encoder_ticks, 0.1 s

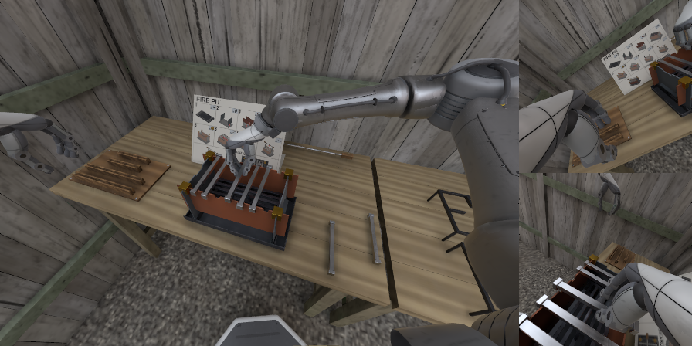R joints 88 50 -82 116 101 -41 11, 535 28 194, -24 7 -97, 29 96 0, 7, tips 16 36 134, 25 59 135, 6 59 135, -11 58 131. L joints 67 116 -65 132 94 -45 25, 497 453 299, 0 0 -100, -97 26 0, 40, tips 14 -23 134, 25 -78 135, 7 -79 136, -11 -79 131. Torso joints 759. Base. Camera 135 -4 599, 69 -5 -72, -7 -100 0
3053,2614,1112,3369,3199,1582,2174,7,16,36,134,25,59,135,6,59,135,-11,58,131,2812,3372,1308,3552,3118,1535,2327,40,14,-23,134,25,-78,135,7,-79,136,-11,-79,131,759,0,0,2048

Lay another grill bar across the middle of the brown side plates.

3055,2607,1098,3355,3216,1586,2176,0,17,61,125,23,45,129,6,52,132,-11,55,130,2812,3373,1307,3552,3118,1535,2327,39,14,-23,134,25,-78,135,7,-79,136,-11,-78,131,759,0,0,2048
